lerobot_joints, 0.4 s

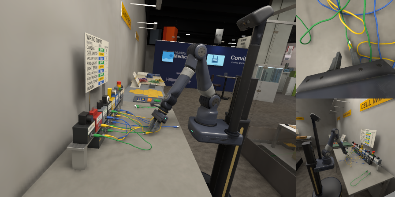R joints -22 35 115 88 3 -94, 463 175 44, 45 23 -86, 47 -88 1, 30. Torso joints 522. Base. Camera 505 1039 474, 0 -97 -26, -100 -2 9
{"j1.pos": -22.1, "j2.pos": 34.9, "j3.pos": 114.9, "j4.pos": 88.0, "j5.pos": 2.7, "j6.pos": -93.7, "grip.pos": 28, "t1.pos": 522.2, "forward.pos": 0.0, "left.pos": 0.0, "turn_left.pos": 0.0}

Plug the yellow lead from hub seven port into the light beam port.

{"j1.pos": -23.3, "j2.pos": 38.1, "j3.pos": 115.7, "j4.pos": 154.9, "j5.pos": 4.3, "j6.pos": -158.4, "grip.pos": 28, "t1.pos": 530.0, "forward.pos": 0.0, "left.pos": 0.0, "turn_left.pos": 0.0}
